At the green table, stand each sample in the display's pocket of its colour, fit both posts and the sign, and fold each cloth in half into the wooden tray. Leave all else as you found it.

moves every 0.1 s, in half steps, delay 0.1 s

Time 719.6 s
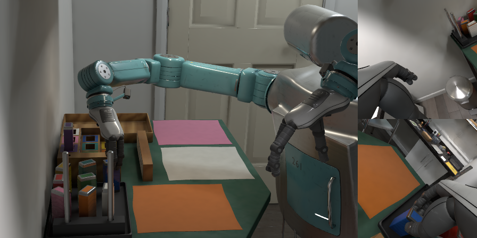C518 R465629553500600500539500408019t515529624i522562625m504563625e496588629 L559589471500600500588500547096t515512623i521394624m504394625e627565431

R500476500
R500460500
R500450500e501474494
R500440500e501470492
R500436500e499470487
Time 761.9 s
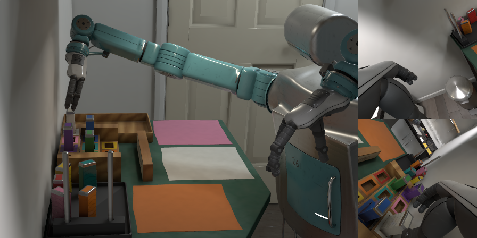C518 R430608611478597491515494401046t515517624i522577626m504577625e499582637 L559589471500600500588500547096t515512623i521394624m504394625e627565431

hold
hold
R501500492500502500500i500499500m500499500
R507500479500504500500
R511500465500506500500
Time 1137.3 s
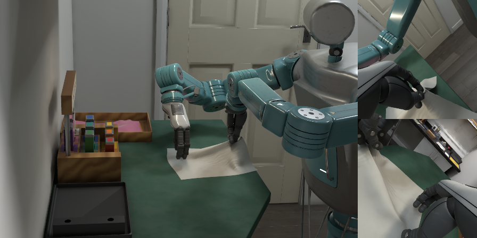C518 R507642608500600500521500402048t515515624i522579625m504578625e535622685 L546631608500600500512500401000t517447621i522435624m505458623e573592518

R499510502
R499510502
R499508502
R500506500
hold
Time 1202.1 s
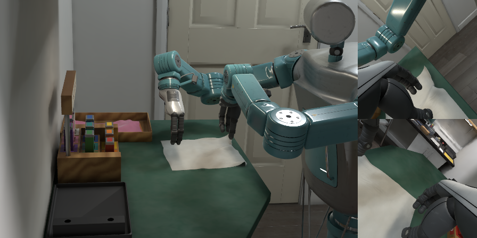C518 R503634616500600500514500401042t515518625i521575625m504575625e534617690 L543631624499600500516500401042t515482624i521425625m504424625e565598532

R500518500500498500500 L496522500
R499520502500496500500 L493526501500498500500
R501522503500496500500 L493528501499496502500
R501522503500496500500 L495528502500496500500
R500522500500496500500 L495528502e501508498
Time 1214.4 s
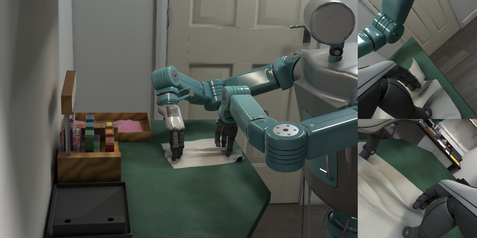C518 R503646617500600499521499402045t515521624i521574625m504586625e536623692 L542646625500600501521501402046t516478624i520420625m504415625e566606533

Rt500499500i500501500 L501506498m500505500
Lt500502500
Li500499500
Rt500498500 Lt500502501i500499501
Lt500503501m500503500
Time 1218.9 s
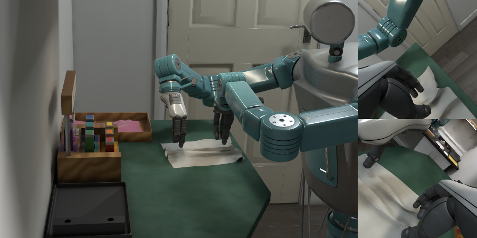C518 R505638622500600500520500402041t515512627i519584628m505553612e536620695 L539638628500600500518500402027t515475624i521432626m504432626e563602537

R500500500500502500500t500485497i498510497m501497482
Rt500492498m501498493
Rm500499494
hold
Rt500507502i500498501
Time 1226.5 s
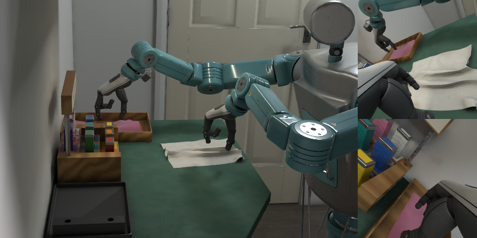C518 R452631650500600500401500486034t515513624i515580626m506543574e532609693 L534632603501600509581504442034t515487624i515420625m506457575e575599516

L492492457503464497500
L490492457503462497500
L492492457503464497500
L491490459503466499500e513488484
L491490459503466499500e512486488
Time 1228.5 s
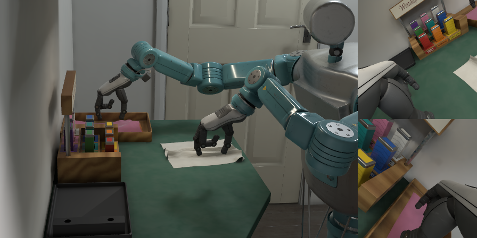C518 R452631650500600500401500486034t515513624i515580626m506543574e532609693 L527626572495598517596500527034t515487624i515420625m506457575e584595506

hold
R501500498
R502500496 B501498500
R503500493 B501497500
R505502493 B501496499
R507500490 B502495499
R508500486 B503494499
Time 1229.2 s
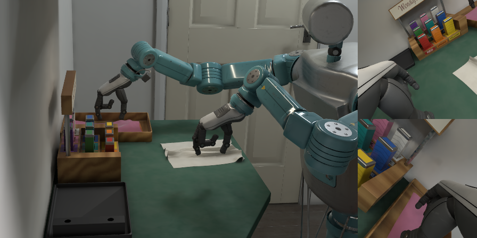C518 R452631650500600500401500486034t515513624i515580626m506543574e531609694 L527626574495598517596500527034t515487624i515420625m506457575e584595507

R509500484 B503493499
R510500482e499496497 B503493499
R511500481 B503492499
R511500479500498500500 B504490499
R514502478 B504489499
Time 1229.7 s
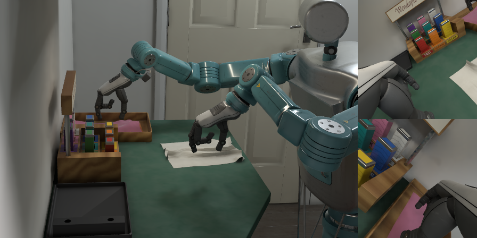C518 R452631650500600500401500486034t515513624i515580626m506543574e529609696 L524626577495598517596500527034t515487624i515420625m506457575e581595511

R514500478 B505489498
R516500474 B505488498
R516500472 B505487499
R516502472 B505487499
R518498469500498500500 B505486498
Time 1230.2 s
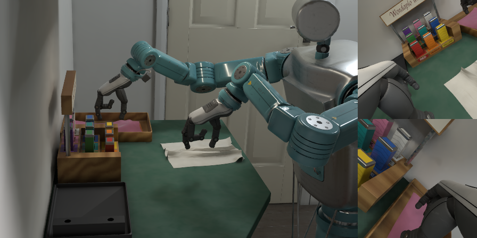C518 R452631650500600500401500486034t515513624i515580626m506543574e525610701 L520626584495598517597500526034t515487624i515420625m506457575e576595517

R518500469 B506486498
R520500469 B506485498
R519500467 B506485498
R519500467 B506485498
R519500467 B506485498
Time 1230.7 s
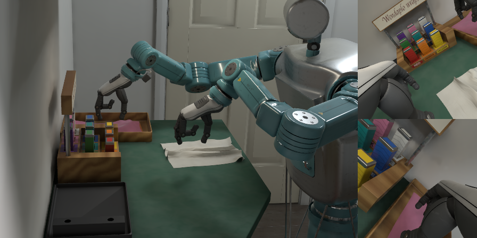C518 R452631650500600500401500486034t515513624i515580626m506543574e520611704 L514626592496598517597500526034t515487624i515420625m506457575e570595524

R519500465501498498500 B506484498
R521500467 B506484498
R521500467500498500500 B507484498
R519500467 B507485498
R519500467 B506485498
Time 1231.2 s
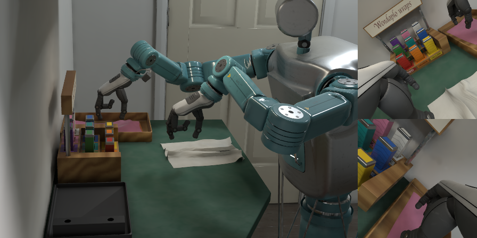C518 R452631650500600500401500486034t515513624i515580626m506543574e515612708 L509626600496598517597500525034t515487624i515420625m506457575e564595532

R521500467 B505485498
R520500469e499496487 B506485498
R518500469500498500500 B506486498
R515500470 B506487498
R516498472 B505487498
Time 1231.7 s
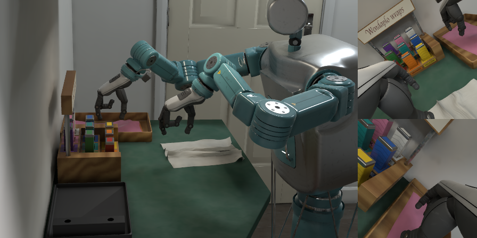C518 R452631650500600500401500486034t515513624i515580626m506543574e510612712 L503626609496598517597500524034t515487624i515420625m506457575e558595540

R516498472 B505487498
R515500476 B504488499
R515502476 B504489499
R514500478 B504490499
R511500481 B504491498
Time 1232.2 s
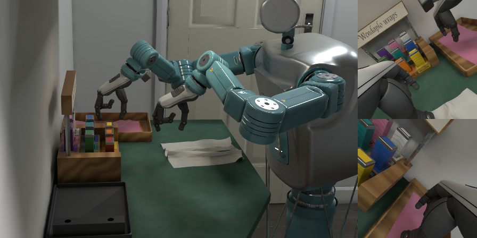C518 R452631650500600500401500486034t515513624i515580626m506543574e507612713 L499626615496598517597500523034t515487624i515420625m506457575e553595547

R510500482500498500500 B504492498
R510500482 B503493499
R508500486 B502493500
R507500488 B502494500
R506500492 B502496499
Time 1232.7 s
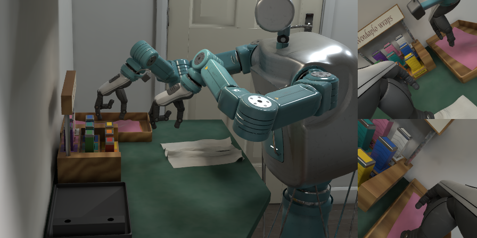C518 R452631650500600500401500485034t515513624i515580626m506543574e505612715 L496626620496598517597500523034t515487624i515420625m506457575e550595551

R503500493 B502497499
R502500494 B501498500
hold
R503500499
hold
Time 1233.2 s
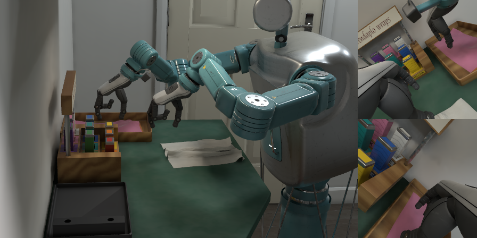C518 R452631650500600500401500486034t515513624i515580626m506543574e504612715 L495626621496598517597500523034t515487624i515420625m506457575e549595552

hold
hold
R498500499 L498500504
R494500499 L495500507
R487498499498500499500 L490500513
R486498498496500500500 L488502519
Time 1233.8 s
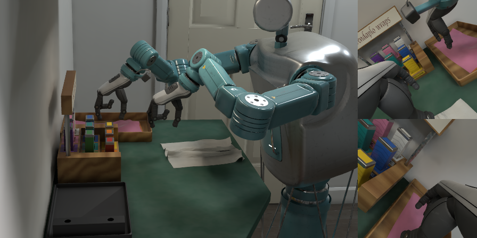C518 R451631650500600500401500486034t515513624i515580626m506543574e504611715 L494626622496598517597500523034t515487624i515420625m506457575e548595553

R482498497496500500500 L483502523
R477500497496500500500 L482502527502500501500
R476500496494500499500 L478502532
R474500495494500499500 L475504533
R474500495492500499500 L474504535
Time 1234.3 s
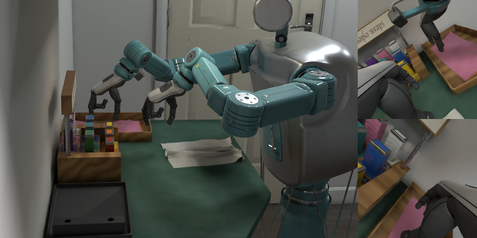C518 R446631649501600496401500486034t515513624i515580626m506543574e504610713 L490626628496598518597500523034t515487624i515420625m506457575e543596559

R474502495492500499500 L472504534502500501500
R476502496491500501500 L472504536
R478504495491500501500 L472504534502502501500
R480506496491500501500 L473504532501502503500
R482506497491500501500 L472506529503500503500e484498526
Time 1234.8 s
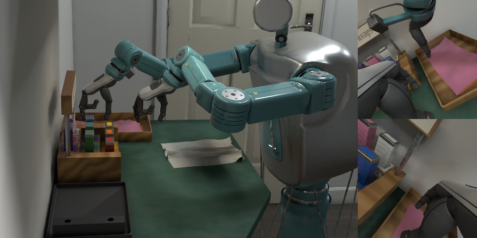C518 R440631647501599489401500486034t515513624i515580626m506543574e504609712 L483627638496598519597500522034t515487624i515420625m506457575e536596568

R484506497490500498500 L473508528
R484508497490500498500 L474508526502500501500
R486510496489500500500 L476508525
R490510498489500500500 L478510521502500501500
R492510499491500501500 L481512520
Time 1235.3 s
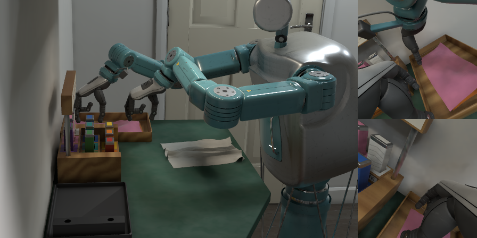C518 R435633646503598480401500485034t515513624i515580626m506543574e504610711 L475629645495598520597500522034t515487624i515420625m506457575e532597575

R492512499492500499500 L482514516502502501500
R492514499492500499500 L484516513
R494514499490500498500 L486518512503500503500
R495514502492500499500 L489518510
R496514500491500501500 L492520508502500501500
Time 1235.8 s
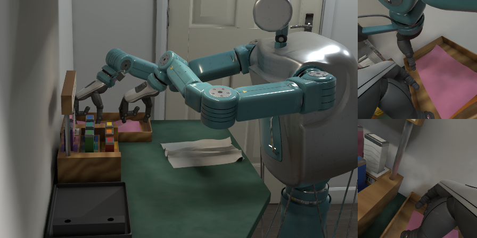C518 R433636645504596472401500485034t515513624i515580626m506543574e505613712 L471633649495598522598501522034t515487624i515420625m506457575e531599579

R497514501492500499500 L494522504
R497514501494500499500 L497522503
R497512501494500499500 L499520502502500501500
R497512501494500499500 L499518502
R499512502 L500516500
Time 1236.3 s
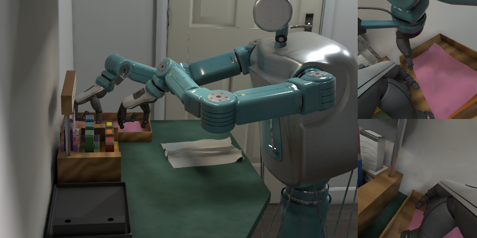C518 R432640645504594466401499485034t515513624i515580626m506543574e506616714 L469639651494597523598501522034t515487624i515420625m506457575e531602580

R499510502498500499500 L500514500
R500506500497500501500 L500510500
R500504500 L500506500
R500502500498500499500
hold
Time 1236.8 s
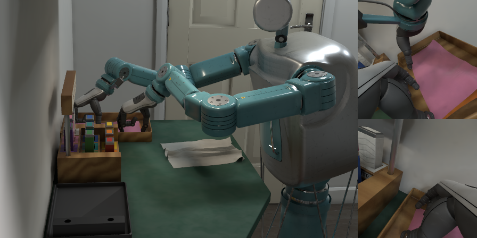C518 R432642645504593463401499485034t515513624i515580626m506543574e506618715 L469642651494597523598501522034t515487624i515420625m506457575e531604580

hold
R500500500
L500502500
R499504502 L500504500
R499508502 L500506500500502500500
R498510504 L499508502
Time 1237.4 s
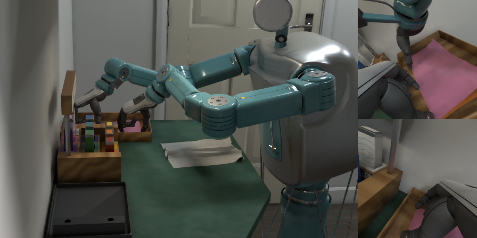C518 R432643646505593463401499485034t515513624i515580626m506543574e506618715 L469642651494597523598501521034t515487624i515420625m506457575e531605580

R498508504 L498508504
R498508504 L500506504
R499510502 L501506503
R499508502
R498506499
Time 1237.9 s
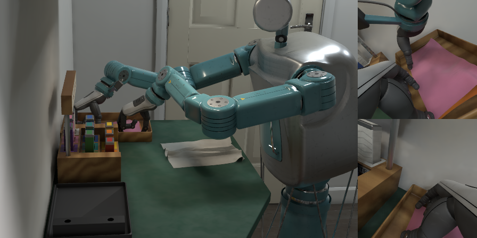C518 R432645646505593462401499485034t515513624i515580626m506543574e506619715 L469644651494597523598501521034t515487624i515420625m506457575e531606581

R500508500 L500502500501500503500
L500504500
R500508500502502501500t499501500 L498504499500500500500
L498502499
L500504500
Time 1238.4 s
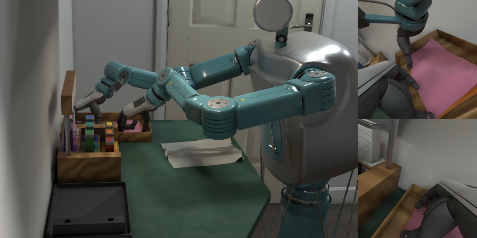C518 R432645646504593463401499486034t516513624i515580626m506543574e507619715 L469645652493597523598502521034t515487624i515420625m506457575e531606580

Lt500499500
L498504499
Rt498501500 L498506499
R500508500499500502500 Lt499499500
hold
R498508499
hold
Rt498501500
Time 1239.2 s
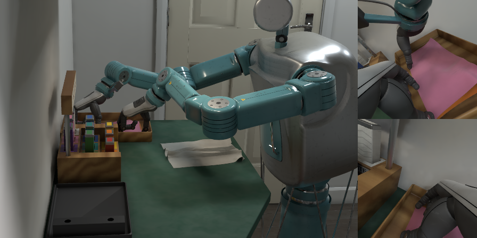C518 R432645646504593462401499486034t516513624i515580626m506543574e507620716 L469645652494597524598501521034t515487624i515420625m506457575e531606580

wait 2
R500508500501500498500 L498504499500502500500
R498508499501498498500
R498506499501498498500 L498506499499500497500t499499501
R498506499502498496500 L498506499499500497500
hold
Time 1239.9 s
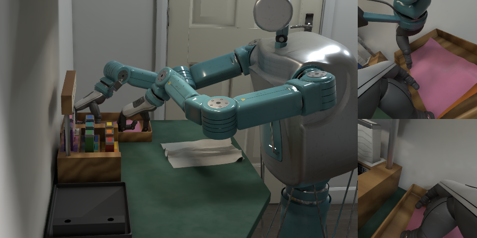C518 R432645646506593463401500485034t515513624i515580626m506543574e506619715 L469645652495597524598500520034t515487625i515420625m506457575e531606580

hold
R500508500t501500500 L500504500
Lt499499499
hold
Ri500501499 L498506499
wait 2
Lt498499500i500500501
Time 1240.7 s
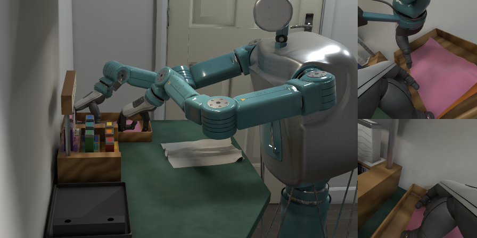C518 R432645646507593463401501485033t515514624i515581625m506543574e506618715 L469645652495597524598500520034t515487624i515420625m506457575e531606581

R500508500 L498506499501500498500
R500510500501500498500i500500501
Rt500499500 L500508500
Lt501500500
Lt501501500
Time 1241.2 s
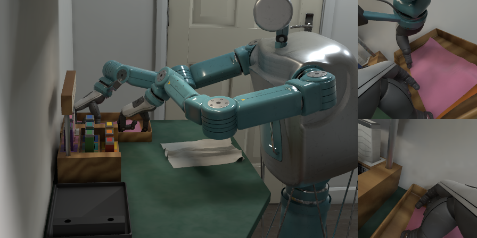C518 R432645646507593463401501484034t515513624i515580625m506543574e506618714 L469645651495597524598500520032t514486624i515420626m506457575e531606581

hold
R501512498 Lt501501500
R501512498502500496500
Li499499499
hold
R500512500i499501500
L498508499i500499500
Rt500503500i500498500 Lt500498500i500502500
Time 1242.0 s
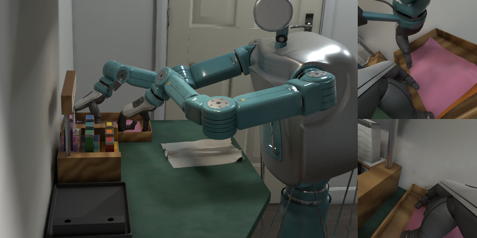C518 R431645646507593463401501485034t515513624i515580625m506543574e506618714 L469645652496597524598500520033t515487624i515420625m506457575e531606581

R504512500t500505500i500495500 L496508498500500496500t500495500i500505500
R506512501 L494508499
R508510501t500504500 L492508499t500495500
R508510501t500504500i500495500 L494508499t500496500i500504500
R508510501t500504500i500495500 L494508499i500504501
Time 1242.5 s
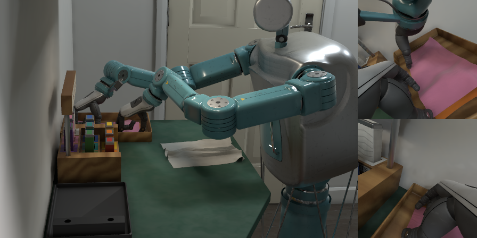C518 R432645646507593463401501485028t515518624i515578625m506543574e506619715 L468645651497597524598499520026t515482624i515425625m506457575e531606581

R508510501 L492506499t500497500i500503501
R508512501t500503500i500495500 L492506499t500496500i500503501
R508512501t500503500 L494508499i500504500
R510512502t500503500i500495500 L494508499t500496500i500504500
R510512502t500504500i500495500 L492506499t500496500i500504500
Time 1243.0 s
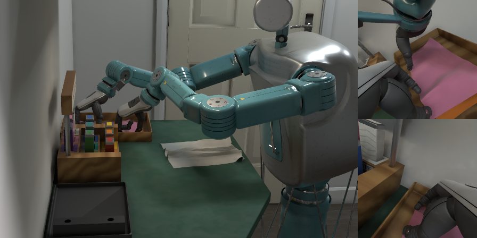C518 R434645647507593463401501485022t516523624i516575626m506543574e507620716 L466645651497597524598498520018t516477624i515431625m506457575e531606582

R508510501 L494506499i500503500
R507512503t499504500i499494500 L494506499t500496500i500503500
R507512503t499504500 L492508499501502498500t499496500i499503500
R510512502i500494500 L492508499t499496500
R508512501t500504500i500493499 L492506499t499495500i500502501
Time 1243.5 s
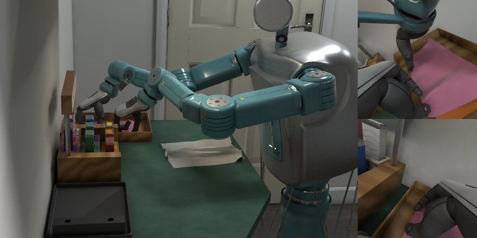C518 R436645647507593463401501485015t515528624i515572626m506543574e507622718 L464645651497597524598498519010t516472624i515438625m506457575e531606582

R508512501t500504500i500492499 L492508499i500502501
Lt499495500i500502501
Rt500503500i500495500 Lt500495500i500503501
Rt500503500i500496500 Lt500495500i501504501
Rt500504500i500496500 L500508500t500495500i501505500
